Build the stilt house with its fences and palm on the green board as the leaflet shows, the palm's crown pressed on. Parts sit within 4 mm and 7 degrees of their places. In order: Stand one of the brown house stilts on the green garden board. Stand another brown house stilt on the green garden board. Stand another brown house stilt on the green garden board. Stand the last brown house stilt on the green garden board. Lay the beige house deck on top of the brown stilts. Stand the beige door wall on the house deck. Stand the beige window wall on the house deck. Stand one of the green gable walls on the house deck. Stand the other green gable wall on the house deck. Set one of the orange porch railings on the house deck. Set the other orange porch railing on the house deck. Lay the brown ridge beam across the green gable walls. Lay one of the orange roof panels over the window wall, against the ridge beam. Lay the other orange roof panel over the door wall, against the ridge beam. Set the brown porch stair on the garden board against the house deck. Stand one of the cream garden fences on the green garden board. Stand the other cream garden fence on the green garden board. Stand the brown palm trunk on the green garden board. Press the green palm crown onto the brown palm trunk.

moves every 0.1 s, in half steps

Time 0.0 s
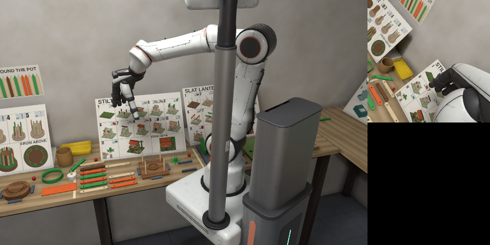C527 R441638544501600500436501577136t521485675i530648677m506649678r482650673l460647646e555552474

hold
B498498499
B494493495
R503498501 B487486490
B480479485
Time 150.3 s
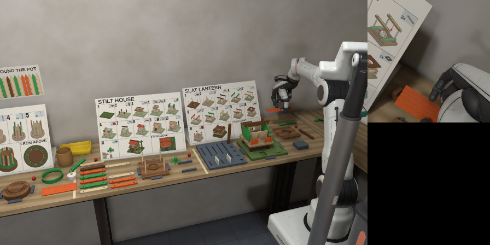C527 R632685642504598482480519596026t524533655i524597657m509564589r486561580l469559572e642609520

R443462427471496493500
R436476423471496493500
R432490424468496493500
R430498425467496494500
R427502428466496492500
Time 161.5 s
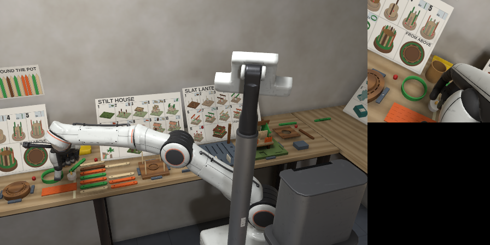C527 R372695509484599496477500597032t523530658i523603660m509562605r486557593l470555584e498635464

hold
hold
R503526498500494500500
R506554499500490500500
R508566498500492500500
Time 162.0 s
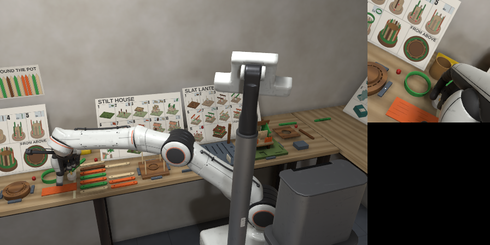C527 R373703509485599495473500596032t523530658i523603660m509562605r486557593l470555584e499633464

R506554499501494502500
R503532498
hold
R503496498
hold
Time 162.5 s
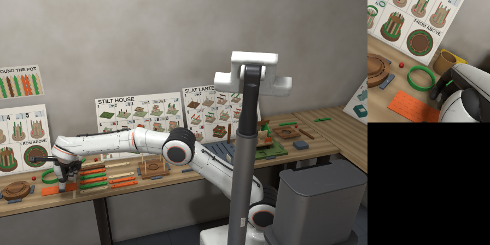C527 R373709509484599495471500596032t523530658i523603660m509562605r486557593l470555584e499632464

R502500499
R501514502
R501526502
R503530501
R502522499498500501500
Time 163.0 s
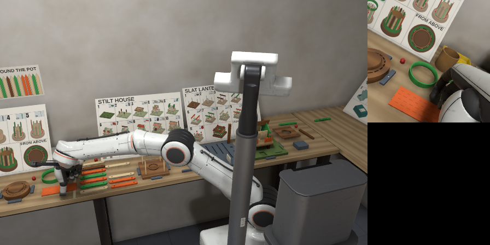C527 R373715509484599495471500596032t523530658i523603660m509562605r486557594l470555584e499633464

R502510499
hold
Ri500501500
hold
Rt501503497i501498496
Rt501506497i501495497
hold
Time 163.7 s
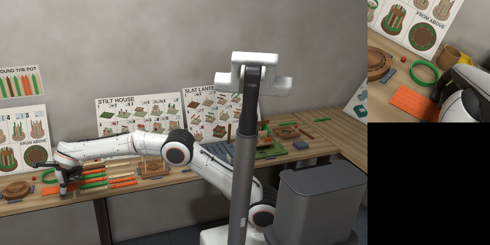C527 R373716509484599494471501596026t523533655i523599657m509562605r486557594l470555584e498634465

Ri501496500
Rt499497502i500499500
Rt500500501i501496498m500500499r500500499
Rt500503500i500495498m500500495r500500496l501501497
Rt501504498i501495498l501501496
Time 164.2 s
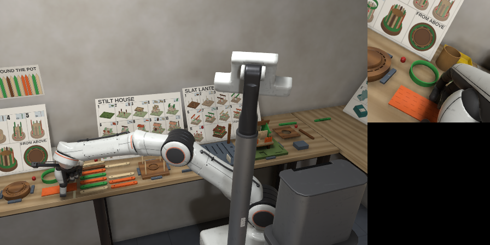C527 R373715509484599494471501596025t523533656i524597656m509562602r486557591l470556582e499634465

Rt501505498m500500495r500500496
Rt501508497i501492498m500500496r500500496l500501497
Rm500500496r500500496l500501497
Rt500509497i501491498m500500496r500501496l500501497
Rm500500496r500501496l500501497
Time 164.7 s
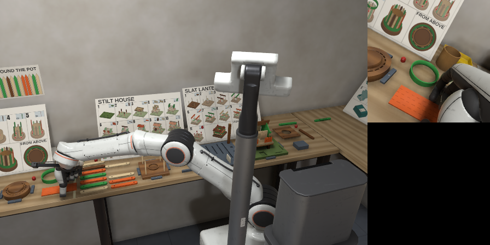C527 R373715509484599495471501596025t523533655i524597657m509562595r486557585l470558577e499634465

R504494500t501510497i502490497m500500496r500501496l500501497
R510474506499498498500m500501496l500501497
R519452517498498497500m500501497r499501497l500501497
R542448538493498492500
R566458557488498486500i501490496m500501498r499502498
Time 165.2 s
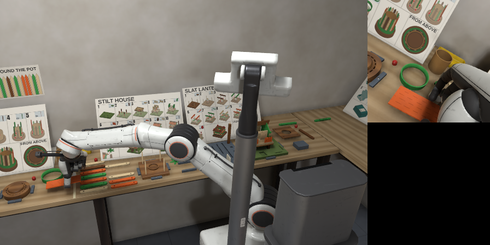C527 R380707515488599491470505595026t524533656i524597657m509563591r486559580l469559573e502630466

R578462569485496486500
R580462568485496486500
R581462567485496486500r500502499
R582462564485496486500
R584464563483496487500
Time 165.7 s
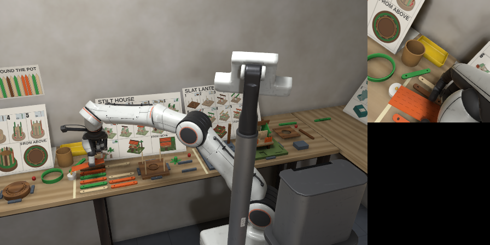C527 R402697532501597477468523592026t524533656i524597657m509564589r486561579l469559572e511623476

R586464559482496489500
R589466556482496492500
R591466552481494495500
R595466550481492495500
R595468547482492496500
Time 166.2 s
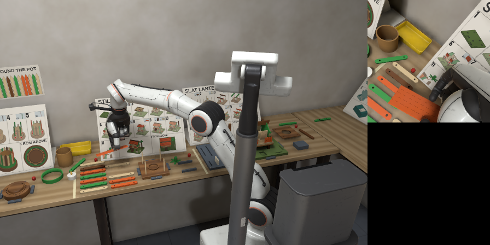C527 R427688545508591460465540585026t524533656i524597657m509564589r486561579l469559572e522617484

R598468543481492499500
R600466542480492502500
R600464540481494506500
R599464536483492510500
R602464534484492512500
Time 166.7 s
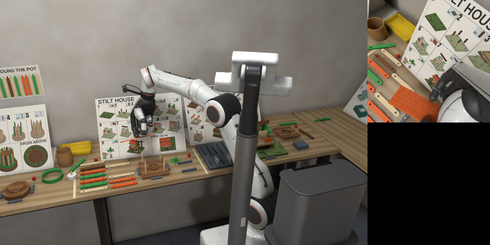C527 R453678555505584445456551574026t524533656i524597657m509564589r486561579l469559572e536612489

R603464532484492516500t499510497i502489496
R603464532488492520500
R604464529492494523500
R605464528494494526500
R606466530498496529500
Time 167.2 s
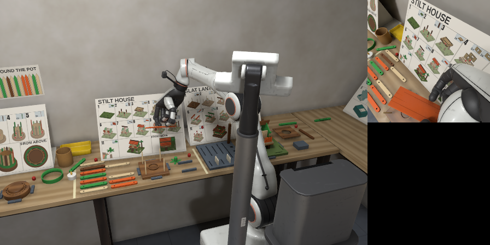C527 R480669563490578439440545566026t522533656i524597657m509564589r486561579l469559572e552606489

R606468530504498532500
R605470528509500532500
R603476527513502532500
R598480527517506530500
R594484525520508528500
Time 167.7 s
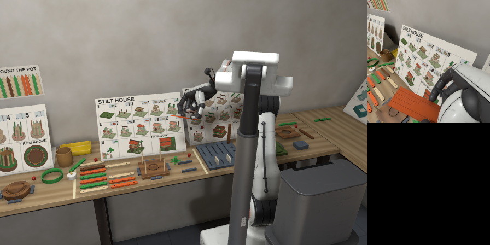C527 R506662572465579449432516572026t522533656i524597657m509564589r486561579l469559572e566601482

R594488525524510526500
R591492522524512523500
R585496521526512518500
R585500521529514516500
R587502520528516514500
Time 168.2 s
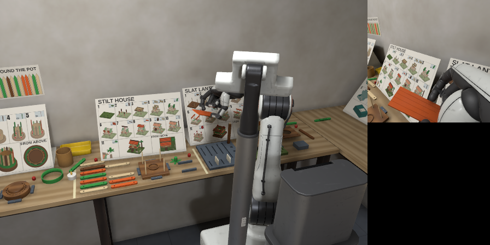C527 R530661580444579476442483579026t522533656i524597657m509564589r486561579l469559572e573598472

R587506515529518511500
R586508514530518508500
R585510512528518505500
R585514512529520502500
R583518508531522501500
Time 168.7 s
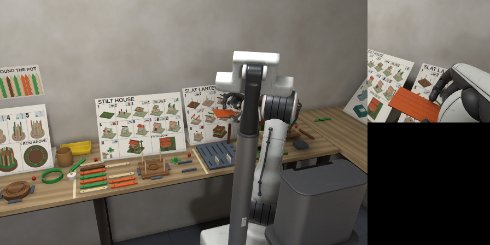C527 R553664586437577511459456580026t522533656i524597657m509564589r486561579l469559572e575597465

R584520506530522499500
R586526502526522497500
R587532499525522495500
R588536497526524492500
R587538495526526492500
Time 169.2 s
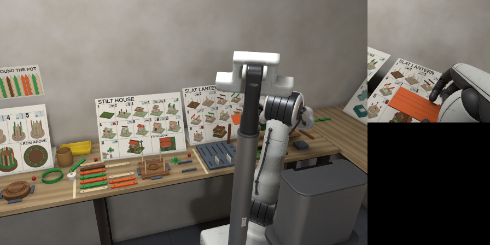C527 R578671588446572544474436573026t522533656i524597657m509564589r486561579l469559572e577597463

R584538494525526491500
R582540495524524489500
R563538497516516491500
R540534498509510492500
R518520499504506495500t502510497
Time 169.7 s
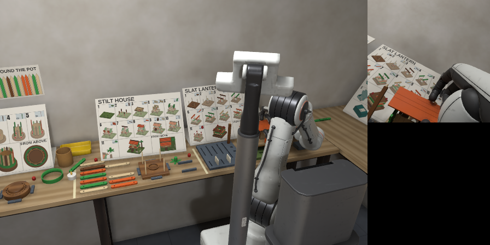C527 R596681587460566564481426565026t522533656i524596657m509564589r486561579l469559572e582598466

R504508500
hold
R497500499500500500500
hold
hold
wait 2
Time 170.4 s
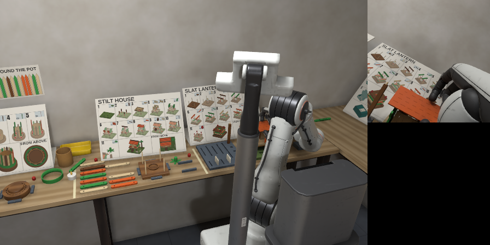C527 R597681588461566564481426565026t524533656i524596657m509564589r486561579l469559572e582598466

hold
R497500499
hold
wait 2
R498506501
R497512504
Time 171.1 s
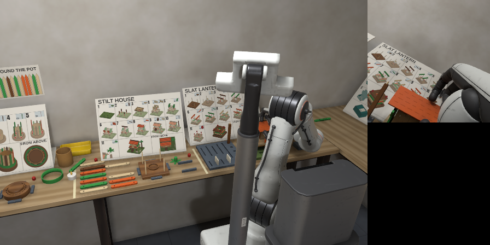C527 R596682588461566564481426565026t524533656i524596657m509564589r486561579l469559572e582598467

R498514505498500501500
R497508504
R498504501
hold
hold
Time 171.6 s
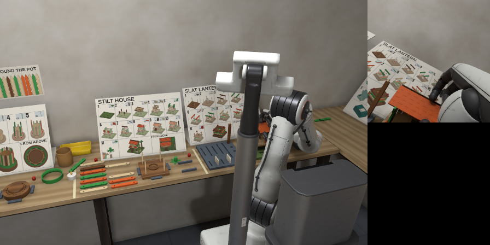C527 R596684589461567563482427566026t524533656i524596657m509564589r486561579l469559572e584598468

hold
Rt500505499i501494498
Rt499500500i500500501
Rt500499500i500501500
Rt500498500i500502500
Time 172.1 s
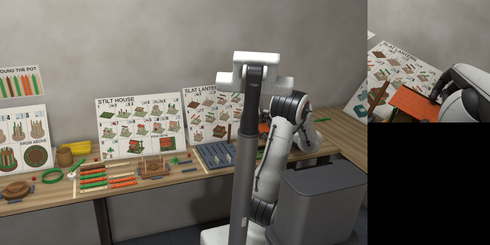C527 R596684589461567563482427566027t523532656i524597657m509564589r486561579l469559572e584598468

R500498500t500497500i500503499
Rt497495505i498506503m500499505r500498503l501498503
Rt499498503m500499508r500499505l501497504
Rm500499508r500495507l501497508
Rt501502499m500500509r500498508
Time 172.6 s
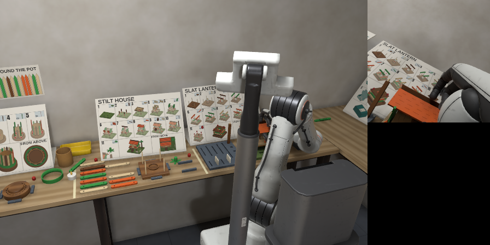C527 R596684589461567563482427566033t522529659i522603660m509562598r486557586l469556579e584598468

Rm500499508r500500506l501499505
Rr500501505
Rm500500503r500500503l501500503
Rr500500503
R502494495r500500502
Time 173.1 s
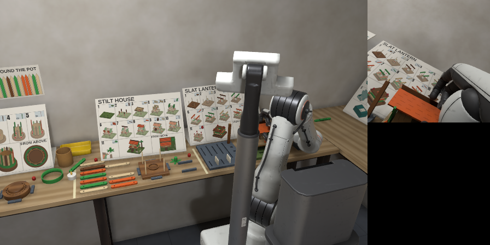C527 R596684589461567563482427566032t523530658i522603660m509562605r486558593l470555584e584598468

R507488487l500500501
R509482483
R509482483
R505488488
R502494495
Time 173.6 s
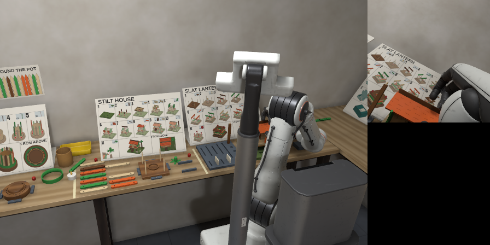C527 R598681585461566564482427565032t523530658i522603660m509562605r486558594l470555585e582598465

hold
hold
Rt500499501i500502502
Rt501493509i499511511
Rt504475517i498528517
Rt498464516i499537513
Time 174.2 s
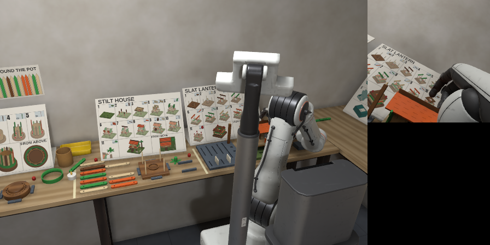C527 R598681585461567563482427565060t525513673i520626676m509562605r486558594l470555585e582598465

Rt501466507i501530503
Rt497479500
Ri501504499
hold
hold
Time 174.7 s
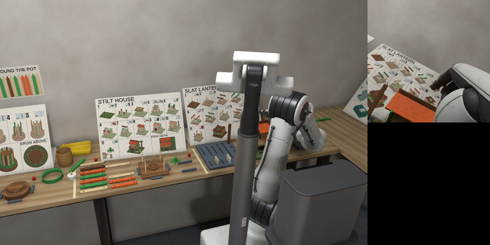C527 R598681585461567563482427565099t522484675i522647677m509562605r486558594l470555585e582598465

hold
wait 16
R502496499t500504501i500499500
R511474503492504498500t500511501i500494501
R520452507483508494500t500515501i500489501
R525440516477510492500t499513500i499492499
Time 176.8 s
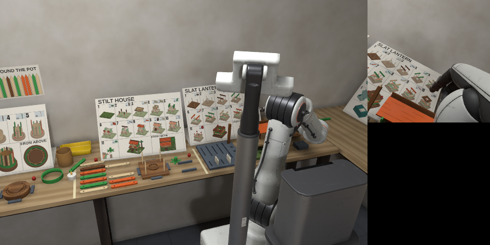C527 R601675586464573559482433572080t522498677i522636679m509562605r486558594l470555585e579597461

R527440528473512492500t499512500i499493499
R528448542470514492500t500513500i500492499
R527458552470514492500t500514500i500488500
R522472563471514493500t500512500i500489500
R521484573473514492500t500510500i500488500
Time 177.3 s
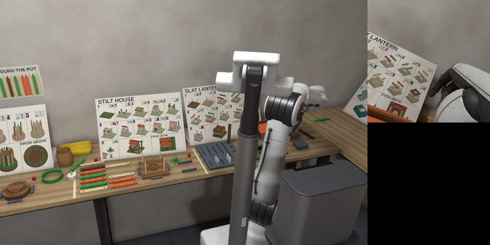C527 R609665599474589538489458590053t521517677i521621678m509562605r486558594l470555585e577597462

R519496583474514494500t500510500i500488500
R516506590472514495500t500509500i500488500
R512522590473514497500t500509500i500488500
R509536589476512498500t500508500i500490500
R505550587481510499500t500502500i500496500r500500499l501500499
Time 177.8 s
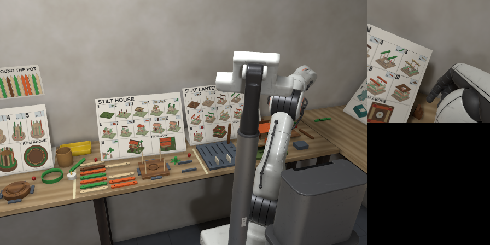C527 R614670622479597515498484599031t521530677i521602678m509562605r486558594l470555585e587604484

R501560582484508500500t500499500i500498500r500499500l501500500
R498566574487506501500t500499500
R496568571488506500500t501506499i501493499m500500499r500500499l500500499
R497570568490506499500t500502500i500498500m499500500r500500501l500500501
R496568562491504500500t500503500i500497500r500501500l500501500
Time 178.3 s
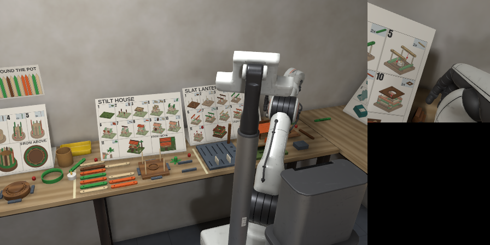C527 R614688642479598503504498600027t522532676i522599678m509562605r486557594l470555584e593620508

R497562543494504501500t500507499i500493499m500500497r500501497l500501498
R497550527497502499500t500501500i500499500m500500501r499500500l501500500
R497528511i500503500r500499501l500499501
Ri499505501
R499498498500502500500
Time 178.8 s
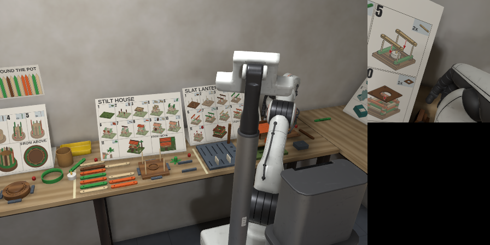C527 R614697647479598500505501600026t521534676i522600678m509562606r486557594l469555585e595629516

hold
R499500498500500500500
hold
R499500498t500503500i500496499
R498516497t500505500i500493499
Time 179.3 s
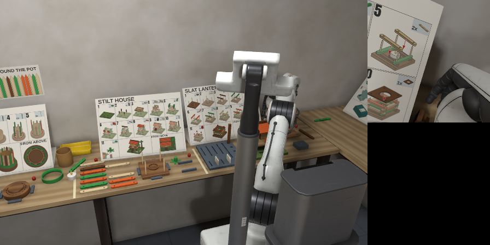C527 R614698647479598500506501600024t521535676i522599678m509562606r486557594l469555585e595629517

R498534497502498499500i500494500
R501542497t500504500
R501536497t500503500i500496500
R500520496t500503500i500495500
Rt500503500i500495500
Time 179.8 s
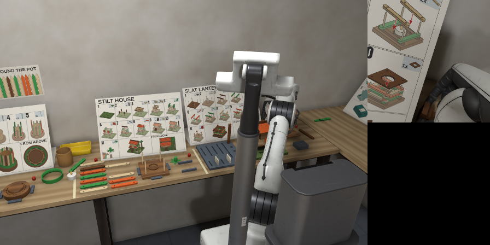C527 R614706647479598500505501600015t522541676i522591678m509562605r486557594l469555585e595630517

Rt500504500i500495500
Rt500504500i500494500
Rt500499500i500498500
Rt500508498i501490497m500500498r500501498l501501498
Rt502518495i503482494m500499495r500500496l501501496
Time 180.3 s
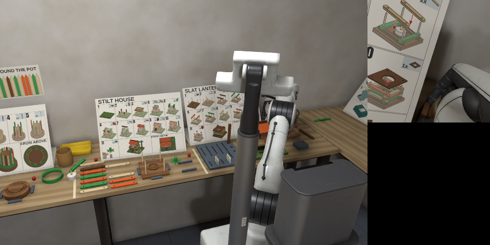C527 R614706647479598500505501600011t521542677i522587678m509562604r486557593l470556584e595629517

R499498498t502526492i504477491r500500496
R499494498m500500495r500500496l501501496
R500472491t502526492i503477492m500500495r500500496l501501496
R502446478500502500500r500500496
R507432448500508500500m500500496r500501496l500501497
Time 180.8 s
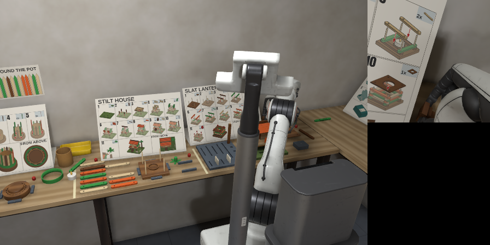C527 R614699643479598501506500600009t521544676i522587678m509562597r486557586l470557578e594627515

R509434422499512503500t503525492m500500496r499501496l500501497
R511432409501514502500
R511434406498514501500i504476491m500500496r499501496l500501497
R511436406497514499500
R511438406497516502500m500501497r500502498l500501498
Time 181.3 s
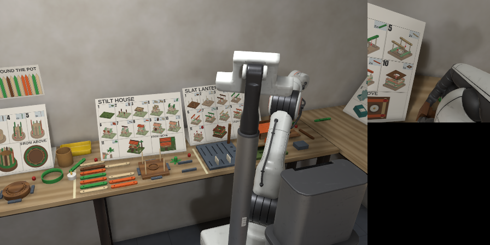C527 R617682619479598505521499598009t521544676i522587678m509562591r486558581l469559573e588607491

R509442406497518502500
R504448401497522502500m500502498r500502499
R499460397497528502500
R493474398497534502500
R487486408497536502500
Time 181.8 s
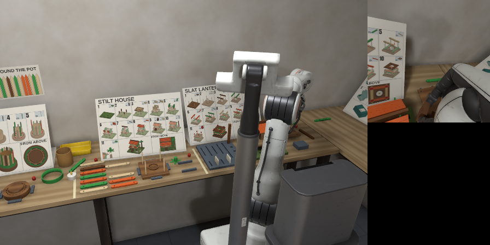C527 R617671593478597511546500589011t521544676i522587678m509564589r486560580l469559573e577597465

R484492415498536501500
R482498419498536501500
R482500419497536502500
R481502421497538502500
R479506427498538501500
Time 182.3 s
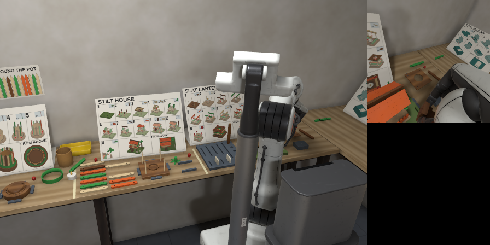C527 R613671571482596519574501567011t521544676i522587678m509564589r486560580l469559573e565597440

R476520440498538501500
R471536457499536503500
R467556486498532501500
R463576512498530501500
R459590533498528501500
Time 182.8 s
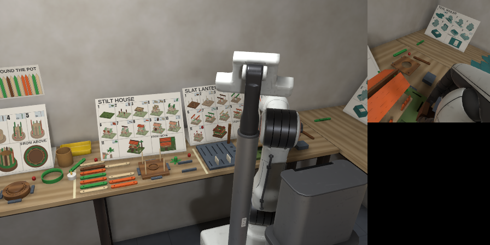C527 R604686566488596526592501540010t521544676i522587678m509564589r486560580l469559573e566598432

R461588540498524501500
R470576533498516501500
R481558522501510502500
R490532510
R497512502
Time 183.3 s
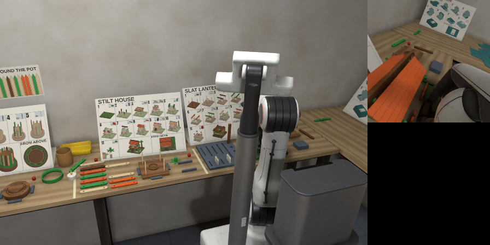C527 R598701573491596526596501529010t521544676i522587678m509564589r486560580l469559573e570596449

hold
R500500500
R500498500500502500500
hold
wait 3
R499502498
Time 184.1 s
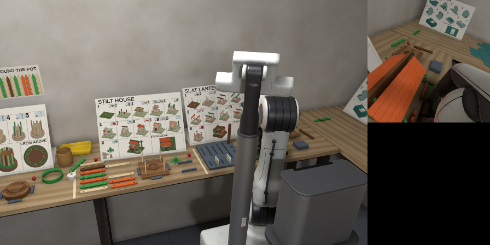C527 R598701573491596527596501528010t521544676i522587678m509564589r486560580l469559572e570596449

R499504498
R499506498
R499508498
R501506497
hold
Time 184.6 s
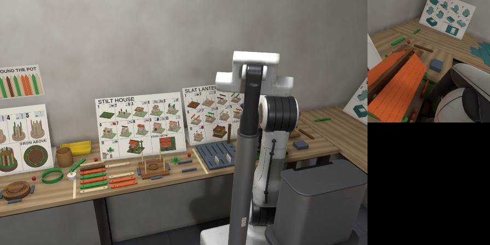C527 R598703572491596527596501528010t521544676i522587678m509564589r486560580l469559573e570596449

R500504500495500498500
R497510504489500497500
R498512505488500495500
R498510505489500497500
hold
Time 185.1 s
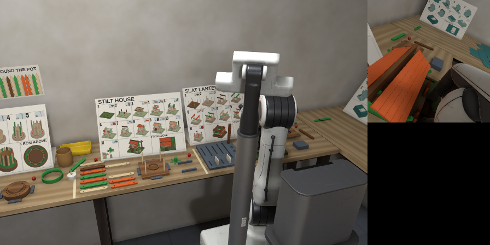C527 R598705573493598519596501528011t521544676i522586678m509564589r486560580l469559573e570596455

hold
hold
Rt503519495i503482495
Rt501506499i501494499
Rt500499500i500501500
Rt500499500
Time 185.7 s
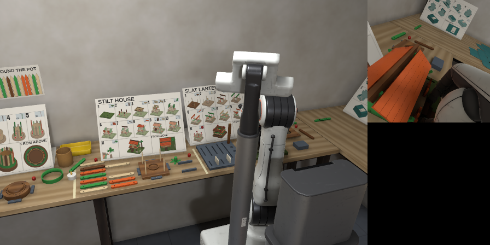C527 R598705573493598518596501528013t522542677i522588678m509564589r486560580l469559573e570596456

Rt500498500i500502500
Rt500498500i500502500
Rt500495500i500506500m500499502r500499502l500499502
Rt500490500i499512500m500501505r500496504l500500504
Rt500487500i499514500m500500507r500498508l500499505
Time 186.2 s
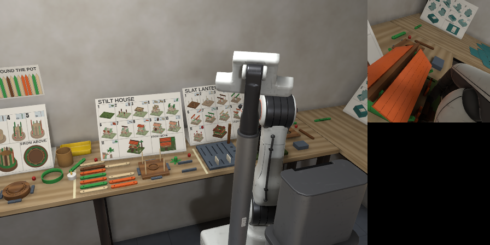C527 R598706573493598518596502528026t521534677i521598678m509564593r486558583l468559575e570596456

Rt500491500m500496508r500499506l502496506
Rm500498509r500500504l501497507
Rm500499508r500500503
Rr500500503
Rm499500503r500500503l501500502
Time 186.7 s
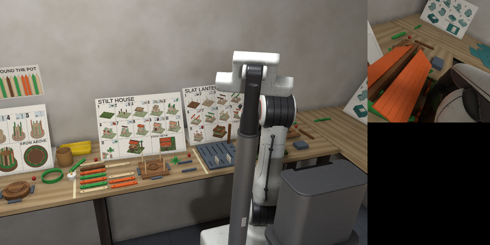C527 R598706573493598518596502528035t521527677i521605678m509562604r486557590l469556583e570596456

Rr500500503
Rm500500501r500500503
R500492500
R500468500
R502442499
R499416498
